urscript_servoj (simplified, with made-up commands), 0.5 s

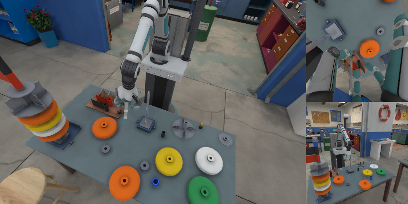R joints -2 17 110 -9 53 91, 552 -15 294, 1 -13 -99, 11 -98 13, 49, tips 0 -33 147, 112 -36 129, 19 26 146, -19 26 146, -112 -37 130. Torso joints 602. Base. Camera 1009 274 913, -65 -19 -74, -37 93 8
servoj([-0.0346, 0.2991, 1.9121, -0.1640, 0.9298, 1.5898])
rq_move(176)
set_thumb([0.000, -0.033, 0.147])
set_index([0.112, -0.036, 0.129])
set_middle([0.019, 0.026, 0.146])
set_ring([-0.019, 0.026, 0.146])
set_little([-0.112, -0.037, 0.130])
set_torso([0.602])
set_base([0.000, 0.000, 0.0000])

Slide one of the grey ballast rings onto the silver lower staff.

servoj([0.0205, 0.6068, 1.7160, -0.1110, 0.7971, 1.3474])
rq_move(108)
set_thumb([0.000, -0.055, 0.147])
set_index([0.113, -0.036, 0.129])
set_middle([0.032, 0.044, 0.146])
set_ring([-0.032, 0.044, 0.147])
set_little([-0.113, -0.037, 0.130])
